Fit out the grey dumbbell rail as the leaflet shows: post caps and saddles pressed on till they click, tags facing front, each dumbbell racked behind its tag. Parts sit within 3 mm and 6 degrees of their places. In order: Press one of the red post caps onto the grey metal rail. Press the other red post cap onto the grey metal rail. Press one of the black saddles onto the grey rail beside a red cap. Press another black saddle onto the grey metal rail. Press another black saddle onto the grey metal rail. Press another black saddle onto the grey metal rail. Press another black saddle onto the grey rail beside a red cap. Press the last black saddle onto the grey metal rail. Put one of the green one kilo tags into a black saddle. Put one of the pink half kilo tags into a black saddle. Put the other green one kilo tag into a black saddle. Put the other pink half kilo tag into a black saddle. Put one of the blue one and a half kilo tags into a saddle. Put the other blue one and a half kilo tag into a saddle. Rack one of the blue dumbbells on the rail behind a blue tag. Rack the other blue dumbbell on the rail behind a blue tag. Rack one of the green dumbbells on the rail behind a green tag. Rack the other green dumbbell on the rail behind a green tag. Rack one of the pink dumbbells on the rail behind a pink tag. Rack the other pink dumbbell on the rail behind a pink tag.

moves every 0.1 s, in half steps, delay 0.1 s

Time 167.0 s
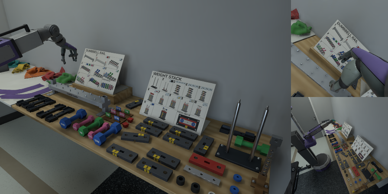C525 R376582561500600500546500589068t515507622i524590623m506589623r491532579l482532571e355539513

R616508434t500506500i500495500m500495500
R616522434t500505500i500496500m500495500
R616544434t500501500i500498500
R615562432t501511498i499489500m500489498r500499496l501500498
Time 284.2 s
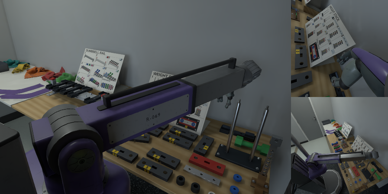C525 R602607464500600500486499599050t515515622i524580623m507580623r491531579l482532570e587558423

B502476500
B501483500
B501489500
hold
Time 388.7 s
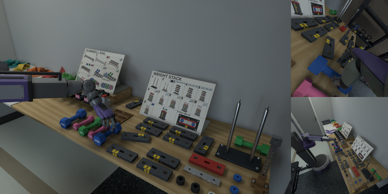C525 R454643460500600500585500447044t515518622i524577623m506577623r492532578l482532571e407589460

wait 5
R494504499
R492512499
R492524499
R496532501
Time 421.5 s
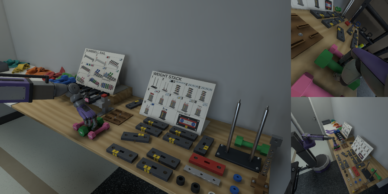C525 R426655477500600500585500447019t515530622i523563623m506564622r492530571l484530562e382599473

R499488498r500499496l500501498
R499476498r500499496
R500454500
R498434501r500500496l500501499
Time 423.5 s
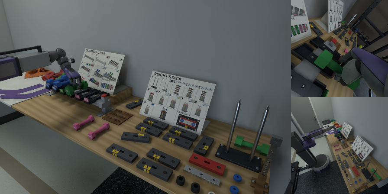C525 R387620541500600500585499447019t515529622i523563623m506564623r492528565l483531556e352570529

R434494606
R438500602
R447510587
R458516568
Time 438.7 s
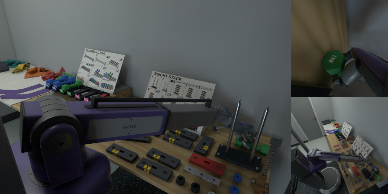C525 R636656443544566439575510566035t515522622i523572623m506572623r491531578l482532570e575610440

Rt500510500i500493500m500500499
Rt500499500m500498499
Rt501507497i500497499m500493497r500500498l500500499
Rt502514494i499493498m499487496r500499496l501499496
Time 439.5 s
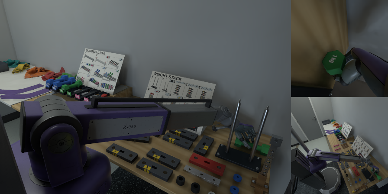C525 R636656443544566440574511566019t515530621i523560622m506568623r492530575l483531566e575610440

Rr500499496l501499496
Rr500499496l500499496
Rr500499496l500500496
Rr500499496
R497494500r500500496
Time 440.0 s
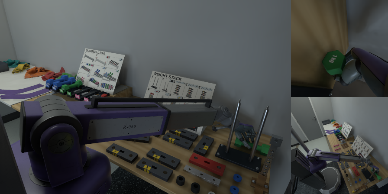C525 R636656443544566440574510566019t515530622i523560622m506568623r492528569l483531559e574610440

hold
Rr500500497l501500499
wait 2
R497490500
R497482500
R497468500
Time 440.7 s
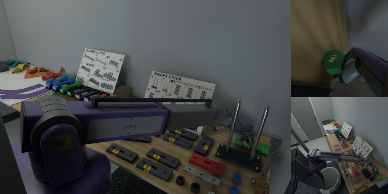C525 R636655443544566440574511566019t516530622i523561622m506567623r492528565l484531556e574610440

R497454500
R497440500t496518493i499490497m500488496r500501498
R497426500
R498420501
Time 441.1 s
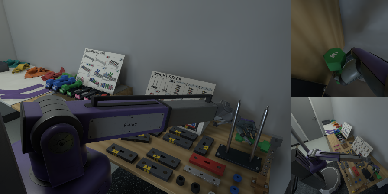C525 R636647443544566440575511566019t519530621i523562623m507566623r492528565l484531556e574604439

R497426500
R498438501
R497448500t496518493m499487495l500500501
R497460500
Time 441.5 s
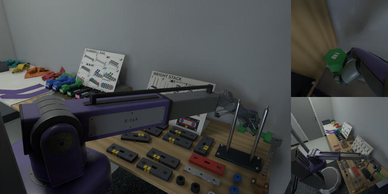C525 R636634443544567440575510566019t518530621i524561622m507567624r492529565l484531556e574592439

R497474500
R498484501
hold
Rt495518494i499491498
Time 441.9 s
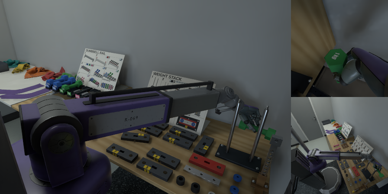C525 R636630443544566440575511566019t517530621i524561622m507567624r492529564l483531556e574588439

hold
hold
hold
hold
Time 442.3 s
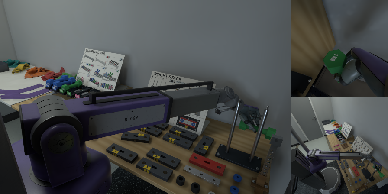C525 R636630443544566440575511566019t516530622i524561622m507567624r492529564l483531556e574588439

hold
R497484500
R494474499
R487458503503498500500
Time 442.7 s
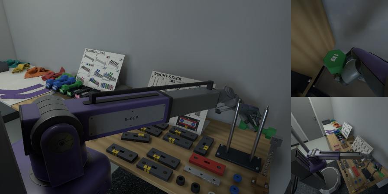C525 R636629443544566440575510566019t515530622i524561622m507567624r492529564l483531556e574588439

R475452507504496502500
R457460514507492505500
R435472522512486508500
R410484529516482513500
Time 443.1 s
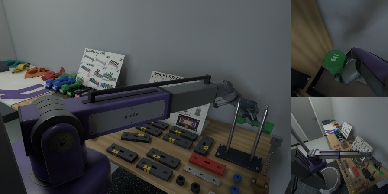C525 R630623446545570444571510569019t515530622i524561622m507567624r492529564l483531556e570581438

R394488535518478516500
R382490539520476518500
R375490543519474520500t498519492i498493498
R375490543519474523500
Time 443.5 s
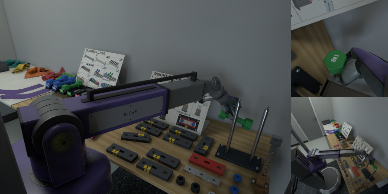C525 R609622454544581461559507581019t515530622i524560622m507567624r492529564l483531556e555577434

R376490544517474525500
R378492543517474525500
R378492543516474526500
R376492544514472527500
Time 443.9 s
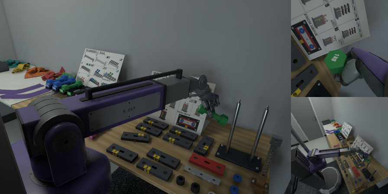C525 R584622463536591478542505591019t515530622i524561622m507567624r492529564l483531556e539573431

R376490544514472527500
R376492544513474528500t499518493m499486494
R380492543511474530500
R382494545510474528500
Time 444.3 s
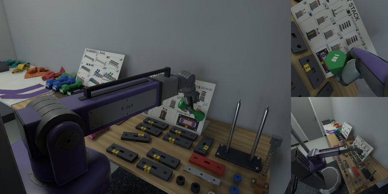C525 R558622473522597492523503597019t514530622i524561622m507567624r492529564l483531556e528571431

R389494541509476526500
R403494536507480525500
R422492530505482522500
R447492520503488516500
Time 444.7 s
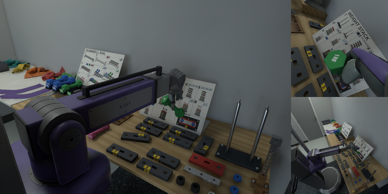C525 R537622481506600499507500600019t514530622i524561622m507567624r492529564l483531556e519571434

R468494511502492509500
R485494504501496504500
Rt501518493m498486494
hold
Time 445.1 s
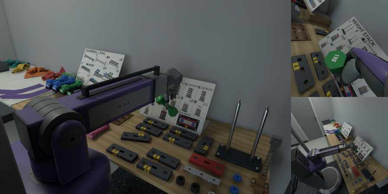C525 R531622484501600500502500600019t514530622i524561622m507567624r492529564l483531556e517571436

hold
hold
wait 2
R500494497
hold
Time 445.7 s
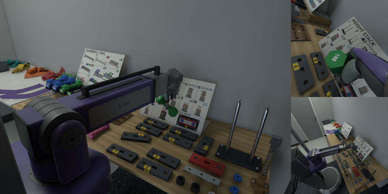C525 R531622484501600500502500600019t515530622i524560622m506567624r492529564l483531556e517571437

hold
hold
B499502500
B496510500
B491521500
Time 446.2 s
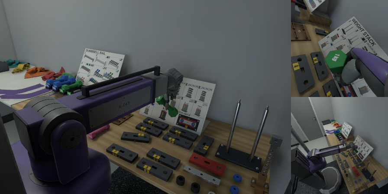C525 R531622484500600500502500600019t514530622i524560622m506567624r492529564l483531556e517572437

B486533500
B482542500
B479550500
B477555499
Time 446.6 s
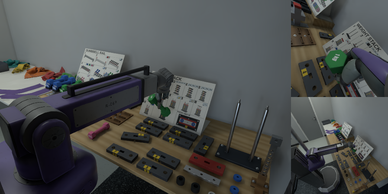C525 R518622485500600500502500600019t515530622i524560622m506567624r492529564l483531556e504572437

B475559499
B474560500
B475559500
B477554500
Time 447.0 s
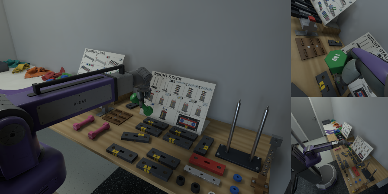C525 R492622486501600500502500600019t515530622i524560622m506567624r492529564l483531556e478572439

B480548500
B483540500
B487530499
B492519500
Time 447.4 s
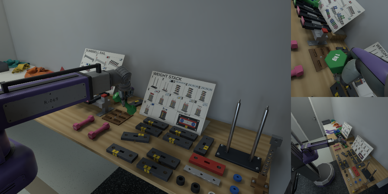C525 R470622488501600500502500600019t515530622i524560622m506567624r492529564l483531556e456572441

hold
hold
hold
hold
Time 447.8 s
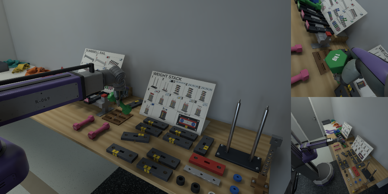C525 R465622488501600500502500600019t515530622i524560622m506567624r492529564l483531556e451572441

hold
R493488504500498497500
R482486512501494494500
R463480528500490490500
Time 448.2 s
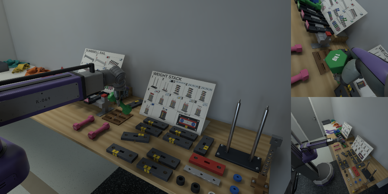C525 R465622489501600500502500600019t515530622i524560622m506567624r492529564l483531556e451572442

R447474543499486486500
R427466559498480478500
R412462572500474474500
R400460579502472470500
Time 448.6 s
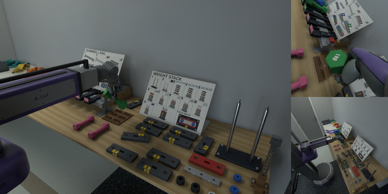C525 R455619497511599499492501600019t515530622i524560622m506566624r492529564l483531556e441568449

R398464583503470469500
R395468583504470471500
R396474582506470472500
R398482581508470472500
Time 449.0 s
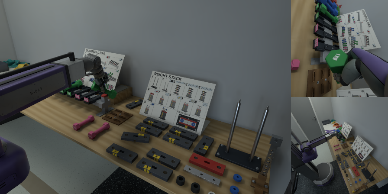C525 R436613515531595504473505596019t515530622i524561622m506566624r492529564l483531556e421564463

R398490581510470471500
R400496579511470473500
R400502579511470473500
R400512579514470473500
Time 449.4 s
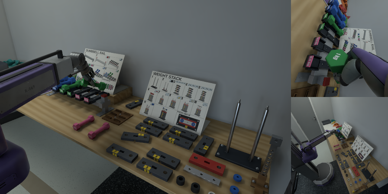C525 R415611532548586517454507589019t516530622i524561622m506566623r492529564l483531556e402565475

R400524579514470473500
R404536576515470475500t498518494i498491498
R412542572515472477500
R423542560515476480500
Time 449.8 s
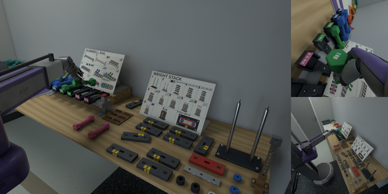C525 R395617550558574535439510578019t516530622i524561623m506566623r492529564l483531556e384573487

R437536549513480484500
R458522531511486491500
R478510518506492495500
R492502506
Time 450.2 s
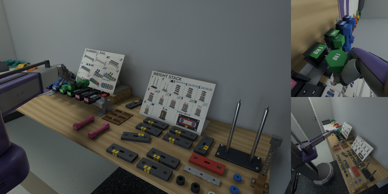C525 R382625562560563549430512570019t516529622i523561622m506566623r492529564l483531556e374584494

hold
Rt497519493i499492498m500488495
hold
hold
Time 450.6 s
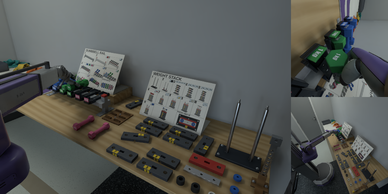C525 R381626563560562550429512569019t516529622i523560622m506566623r492529564l483531556e373585495

hold
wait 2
R499490496
hold
hold
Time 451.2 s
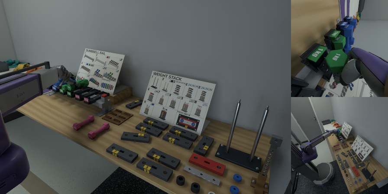C525 R381626563560562551429512569019t516529622i524560622m506566623r492529564l483531556e373585495

hold
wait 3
R511500494503496495500t496519493
R519506492504492492500
R518510493502494493500
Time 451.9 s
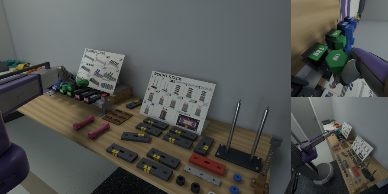C525 R382626563560561552428513568019t515529622i524560622m506566623r492529564l483531556e373586494

R507508496
R502512496
R501516494
R499514496
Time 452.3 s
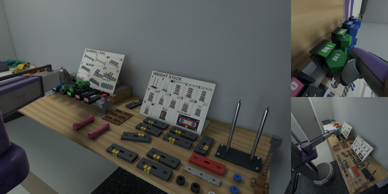C525 R384630562560559553427514567019t515529622i524560622m507566623r492529564l483531556e375589494

R500508497
R500502497
hold
R500498497
